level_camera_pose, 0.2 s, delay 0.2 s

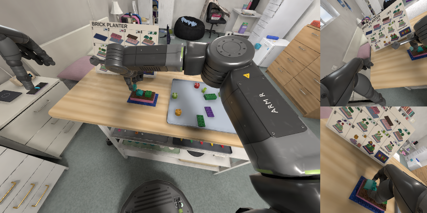R -125 366 436, 0 100 0, 17 0 99, 14, tips 15 27 124, 15 67 125, 6 45 63, -10 43 55, -22 42 50. L -335 185 270, 1 100 0, 20 0 -98, 96, tips 15 12 123, 21 -106 124, 4 -106 125, -13 -107 122, -28 -104 102. Base. Head -11 40. Camera 447, 3 77 64, 100 -4 0
R469591359500600500517500599014t500500500i500500500m500500500r500500500l500500500 L416546318501600500520500402096t500500500i500500500m500500500r500500500l500500500 B500500500 E500500

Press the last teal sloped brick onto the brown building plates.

R469594359500600500517500599000t504536485i507465484 E501500
